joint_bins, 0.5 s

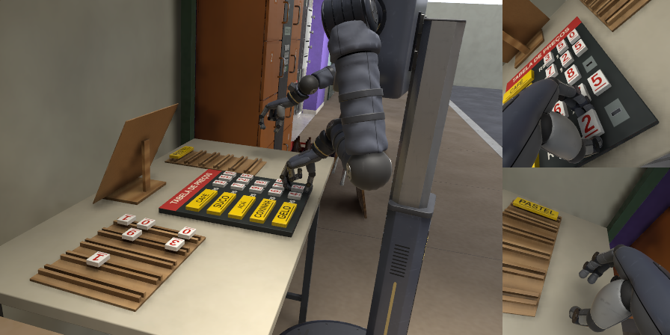R joints 26 74 -63 118 14 -38 84, 459 -298 979, 11 21 -97, 99 -9 10, 43, tips 15 18 125, 24 75 126, 6 76 125, -10 40 66, -22 39 59. L joints -19 13 -63 116 -46 -83 72, 218 10 883, 0 0 -100, -99 -16 0, 34, tips 16 -22 124, 24 -72 126, 6 -71 125, -10 -43 56, -22 -42 51. Torso joints 879. Base. Camera -164 1169 1344, 40 -86 -32, -89 -44 6

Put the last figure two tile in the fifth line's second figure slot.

128 128 128 128 128 128 128 113 128 128 128 128 128 128 128 128 128 128 128 128 128 128 128 128 128 128 128 128 128 128 114 128 134 129 128 124 128 128 122 128 128 128 128 128 128 128 128 128 128 128
